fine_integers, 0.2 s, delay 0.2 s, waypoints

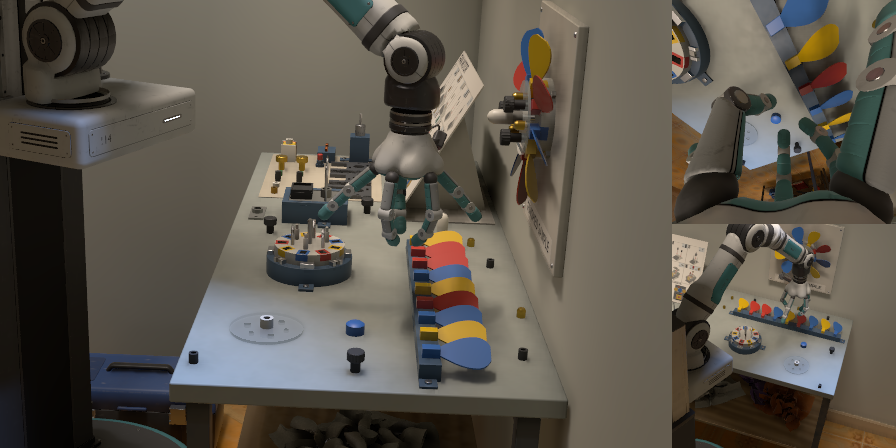R 654 3 133, -1 -1 -100, 51 -86 0, 40, tips 0 -28 147, 113 -36 129, 16 23 147, -17 23 147, -113 -36 129. Camera 1183 -1358 614, -40 86 -31, 90 43 3
65362,282,13259,30252,8316,-131,4030,0,-2838,14685,11252,-3618,12940,1626,2282,14669,-1660,2262,14660,-11252,-3619,12940

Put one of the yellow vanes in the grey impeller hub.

67399,4778,7620,30740,6503,-21,4037,0,-2834,14689,11331,-3641,12871,1702,2255,14710,-1613,2252,14709,-11331,-3641,12871
